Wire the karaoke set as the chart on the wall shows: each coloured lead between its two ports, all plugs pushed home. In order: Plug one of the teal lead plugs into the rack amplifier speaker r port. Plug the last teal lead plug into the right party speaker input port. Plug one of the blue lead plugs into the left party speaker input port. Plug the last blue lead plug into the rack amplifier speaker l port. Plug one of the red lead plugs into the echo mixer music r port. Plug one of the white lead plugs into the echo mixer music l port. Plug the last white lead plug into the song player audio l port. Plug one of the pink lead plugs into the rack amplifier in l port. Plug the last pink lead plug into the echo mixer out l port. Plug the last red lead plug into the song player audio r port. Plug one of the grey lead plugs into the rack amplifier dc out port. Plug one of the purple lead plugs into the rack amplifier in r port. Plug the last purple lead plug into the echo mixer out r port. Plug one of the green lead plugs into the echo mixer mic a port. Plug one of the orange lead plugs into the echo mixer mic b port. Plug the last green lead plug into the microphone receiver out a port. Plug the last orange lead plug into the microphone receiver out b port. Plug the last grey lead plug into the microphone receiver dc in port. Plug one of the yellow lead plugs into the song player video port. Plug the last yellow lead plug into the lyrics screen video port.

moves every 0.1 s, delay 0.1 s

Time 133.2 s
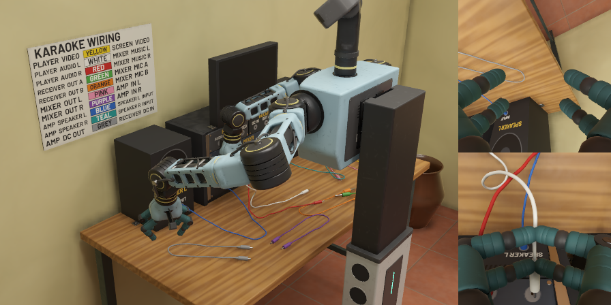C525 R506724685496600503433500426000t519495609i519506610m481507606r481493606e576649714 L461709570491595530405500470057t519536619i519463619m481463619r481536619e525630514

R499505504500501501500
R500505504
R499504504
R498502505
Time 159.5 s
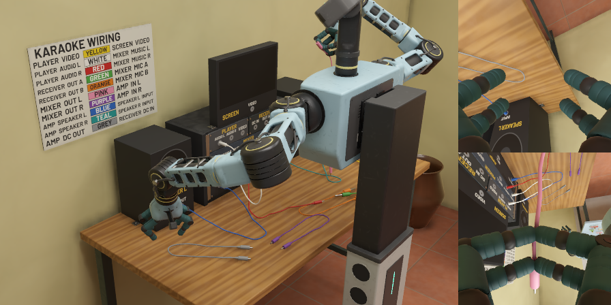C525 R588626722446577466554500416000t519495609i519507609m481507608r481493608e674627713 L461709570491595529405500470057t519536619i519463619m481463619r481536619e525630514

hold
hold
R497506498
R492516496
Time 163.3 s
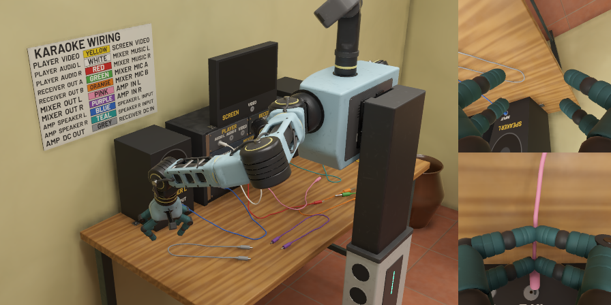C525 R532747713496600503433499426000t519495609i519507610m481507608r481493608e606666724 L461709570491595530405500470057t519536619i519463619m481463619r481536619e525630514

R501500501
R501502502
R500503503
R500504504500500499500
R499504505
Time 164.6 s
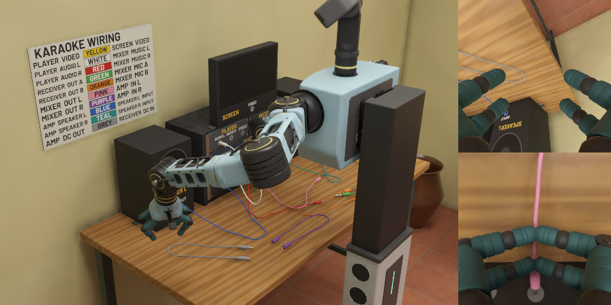C525 R531748716497600504432500427000t519495609i519507610m481507608r481493608e604667723 L461709570491595530405500470057t519536619i519463619m481463619r481536619e525630514

R498494504t500510492i500486487m500488490r500512490
R496496505t500511491i500484485m500486488r500514488
R495497506t500512490i500483484m500485486r500515486
R494498506t500513489i500481482m500483484r500516484
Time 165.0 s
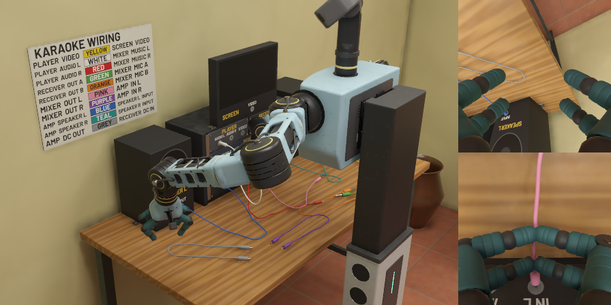C525 R530747717497600504432500427000t519495609i519507610m481507608r481493608e604666723 L461709570491595530405500470057t519536619i519463619m481463619r481536619e525630514

R494498507
R493498508r500517484
R491498509
R491499509
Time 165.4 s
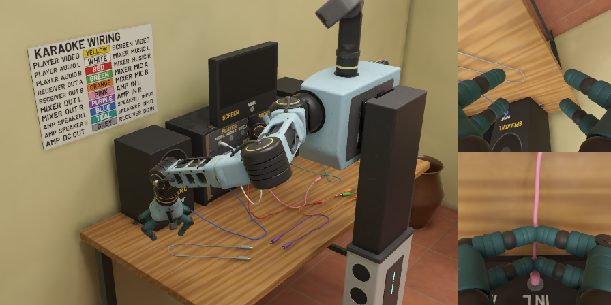C525 R529746718497600504432500427000t519496609i519507610m481507609r481493608e602666723 L461709570491595530405500470057t519536619i519463619m481463619r481536619e525630514

R493499508
R494499507
R496499506
R498499504
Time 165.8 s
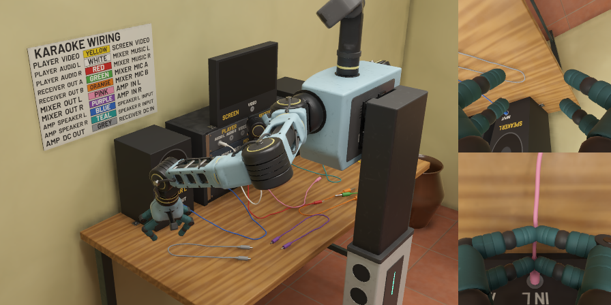C525 R528746718497600504432501427000t519496609i519507610m481507609r481493608e601666722 L461709570490595530405500470057t519536619i519463619m481463619r481536619e525630514

R500499502
hold
R501499501
hold
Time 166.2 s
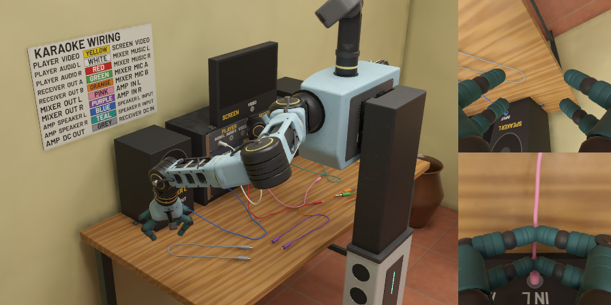C525 R528746718497600504432500427000t519496609i519507610m481507609r481493608e602666723 L461709570491595530405500470057t519536619i519463619m481463619r481536619e525630514

hold
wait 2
Rt500506492i500488487m500489489r500511489
R500499502t500493498i500503496m500503497r500497497
R501498501t500485500i500516500m500516501r500485501
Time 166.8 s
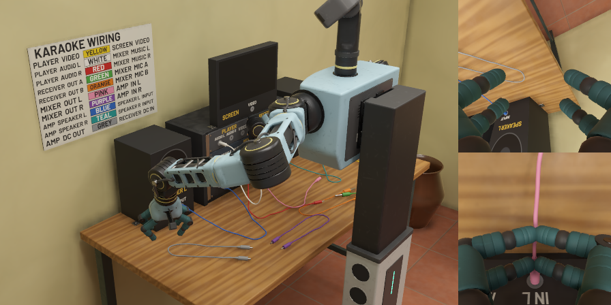C525 R529746718497600504432501427000t519494608i519507608m481507608r481492608e602666723 L461709570491595530405500470057t519536619i519463619m481463619r481536619e525630514

R504492498t500481501i500519501m500518501r500482501e503494505
R511485493500501500500t500485502i500516502m500518502r500484502
R528476490500509500500t500493501i500508501m500508501r500492501
R546472490499520500500r500498500
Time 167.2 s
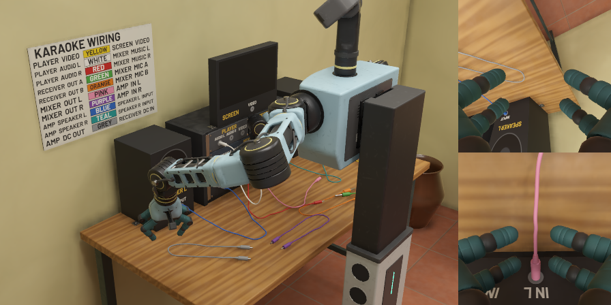C525 R530743717497600504431500427031t519476609i519523609m481524609r481476609e604665724 L460709570491595529405500470057t519536619i519463619m481463619r481536619e525630514

R563479497498534499500m500499500
R573491506498546499500
R577501515497553499500
R578507520497557499500
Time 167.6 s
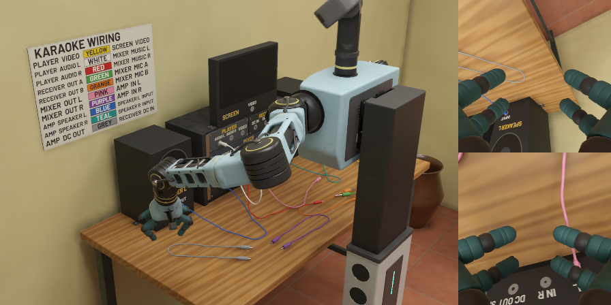C525 R553738717498600504406499466033t519476609i519525610m481524609r481475609e626661729 L461709570491595530405500470057t519536619i519463619m481463619r481536619e525630514

R578510523497558499500
R577513525497557499500
R570522524498553499500
R559531521498547500500
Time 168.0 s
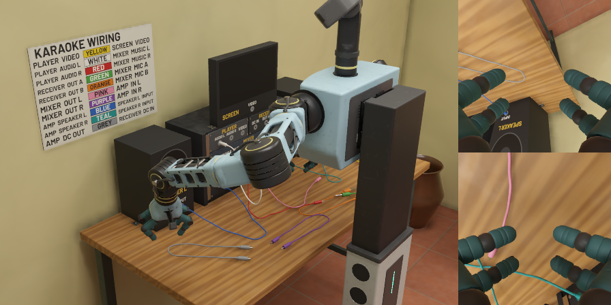C525 R575741724499600501403499523033t519476609i519525610m481524609r481475609e643656728 L461709570491595530405500470057t519536619i519463619m481463619r481536619e525630514

R539534514499533500500
R521531508500519500500
R508520503e497504500
hold
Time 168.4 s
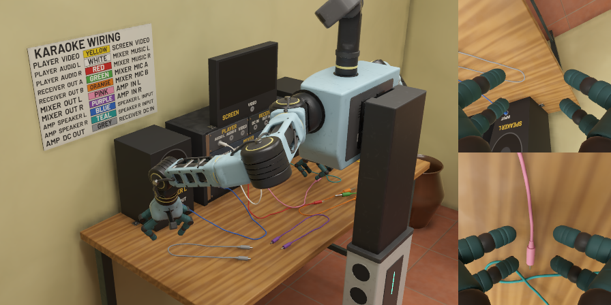C525 R587752729500600500417500556033t519476609i519525610m481524609r481476609e651654726 L461709570491595529405500470057t519536619i519463619m481463619r481536619e525630514

hold
hold
hold
R501500500
R501502500t500505500i500496500m500495500r500505500
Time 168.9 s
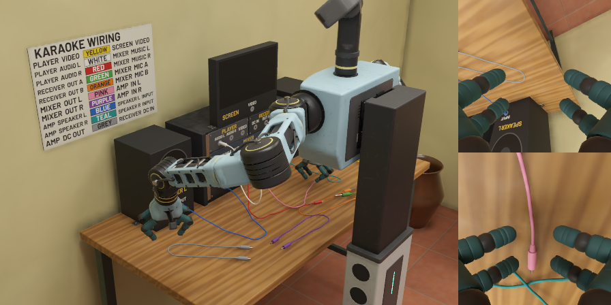C525 R587753729500600500418500557033t519476609i519525610m481524609r481476609e650654726 L461709570491595529405500470057t519536619i519463619m481463619r481536619e525630514

R500506499499502500500
R500510498499503501500t500505500i500496500m500495500r500505500
R500514498499504501500t500505500i500495500m500495500r500505500
R501514498499504501500t500505500i500495500m500495500r500505500
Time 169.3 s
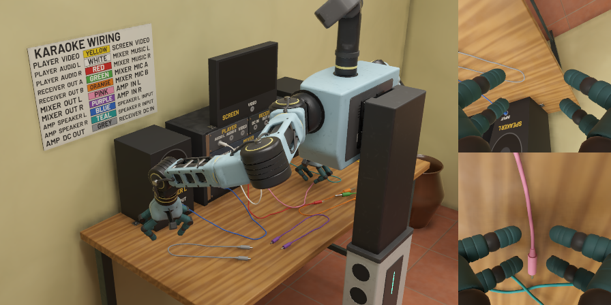C525 R587755728499600499419500558024t519481609i519521609m481519609r481480609e650655726 L461709570491595529405500470057t519536619i519463619m481463619r481536619e525630514

R501513499t500505500i500495500m500495500r500505500
R501510499t500505500i500495500m500495500r500505500
R501507500t500505500i500495500m500495500r500505500
R501505499t500505500i500495500m500495501r500505501
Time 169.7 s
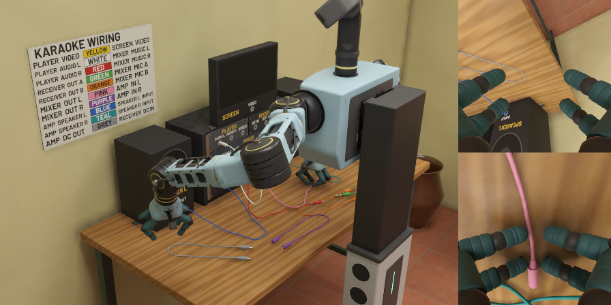C525 R587759728499600499421500561010t519488609i519514609m481513608r481487608e648658726 L461709570491595530405500470057t519536619i519463619m481463619r481536619e525630514

Rt500505500i500495500m500496501r500504501
Rt500505500i500495500m500496501r500504501
Rt500505501i500495501m500501501r500499501
Rt500505501i500496501
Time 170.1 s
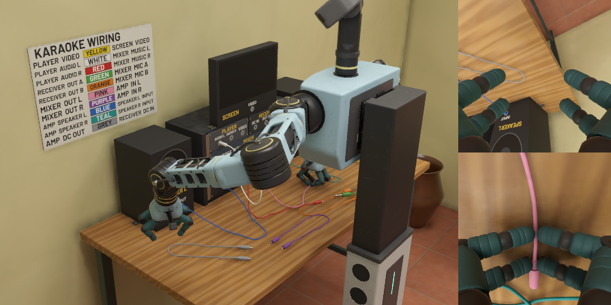C525 R587759728499600499421500561000t519494609i519509609m481509608r481490608e648658725 L461709570491595530405500470057t519536619i519463619m481463619r481536619e525630514

Rt500505500i500495500
Rt500502499i500497498m500497499r500503499
Rt500506494i500489492m500489493r500511493
Rt500510490i500483485m500483486r500517486
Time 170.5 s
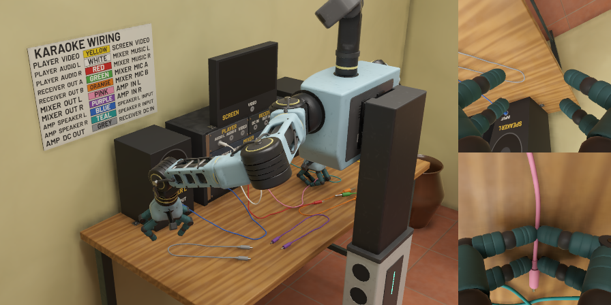C525 R587759728499600499421500561000t519495609i519509609m481509608r481491608e648658725 L461709570491595530405500470057t519536619i519463619m481463619r481536619e525630514

Rt500512489i500481483m500483485r500517485
R502501500t500511490i500482484
R502497500i500483485m500484487r500515487
R502490500t500509493i500485488m500487490r500513491
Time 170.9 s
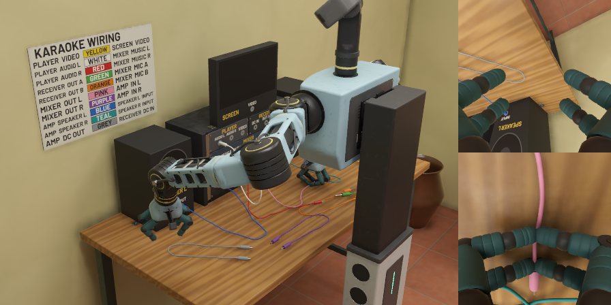C525 R587759728499600499421500561000t519496608i519507608m481507607r481493606e648658725 L461709570491595530405500470057t519536619i519463619m481463619r481536619e525630514

R501482500t500508494i500487490m500490493r500510493
R490473496
R472465487t500506496i500491493m500493495r500507495
R454465478500492500500t500507495i500490492m500492494r500508494
